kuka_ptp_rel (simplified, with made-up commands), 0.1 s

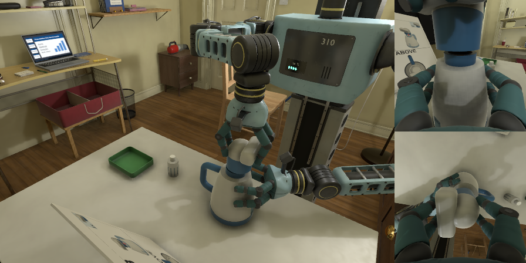R joints 93 6 -86 71 -88 95 -45, 496 30 202, -1 1 -100, 35 -94 -1, 58, tips 18 -40 131, 19 35 131, -19 34 131, -19 -43 131. L joints 6 37 -44 108 -146 -4 -94, 496 24 101, 71 -71 0, -71 -71 -1, 69, tips 18 42 131, 19 -43 131, -19 -56 131, -19 56 131. Torso joints 651. Base. Camera 882 264 522, -61 -60 -52, -71 71 1

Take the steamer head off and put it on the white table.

R: PTP_REL {A1 0.64, A2 -0.05, A3 0.42, A4 -0.33, A5 0.41, A6 0.66, A7 -0.22}
R: GRIP(43.4)
L: GRIP(54.4)
